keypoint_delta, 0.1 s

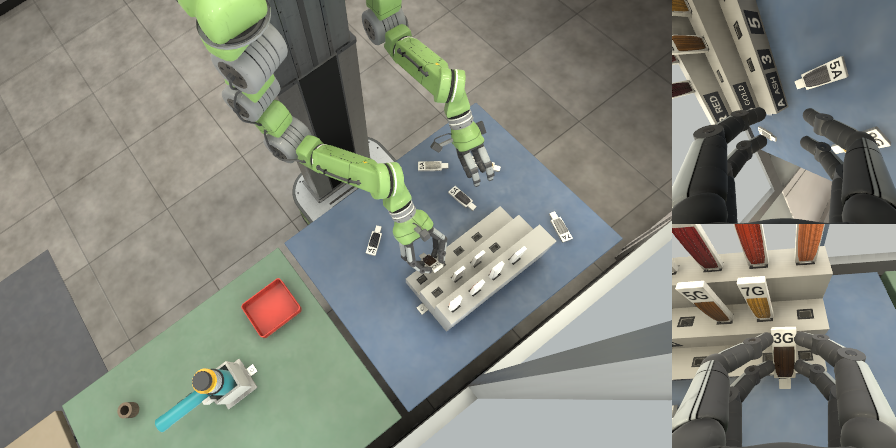R 90 1150 319, 41 72 -56, -82 2 -57, 22, tips 19 -19 146, 18 19 146, -18 19 146, -18 -19 146. L 231 1153 550, 33 74 -59, -14 66 74, 41, tips 19 28 146, 18 -28 147, -18 -28 147, -18 28 147. Base. Camera 1257, -12 93 35, 99 13 0

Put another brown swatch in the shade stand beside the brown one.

R528500528503470470528470487t500516494i500477490m500475489r500525489 L509495504498509527489529521t500499500i500500500m500500500r500500500 B500500500
